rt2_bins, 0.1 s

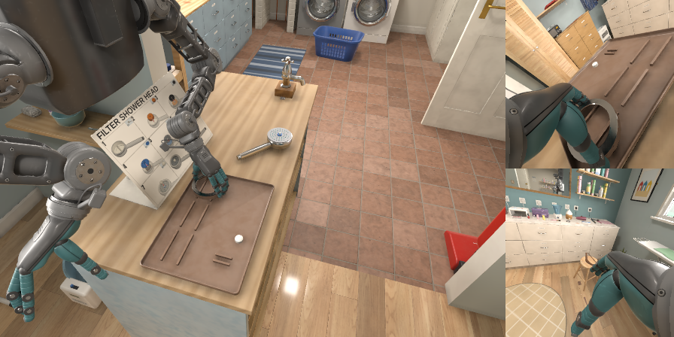R 312 -455 267, 32 -24 -92, -50 -86 5, 96, tips 15 -12 123, 21 106 124, 4 106 125, -13 107 122. L 290 52 26, 0 0 -100, -95 30 0, 96, tips 16 16 121, 22 -108 123, 4 -106 125, -12 -102 122. Base. Camera 696 -547 784, -27 67 -69, 93 38 0

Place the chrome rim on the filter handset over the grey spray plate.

0 128 128 128 128 128 128 0 128 128 128 128 128 128 128 128 128 128 128 128 128 128 133 128 128 128 7 128 128 128 128 128 128 128 129 128 128 128 128 128 128 128
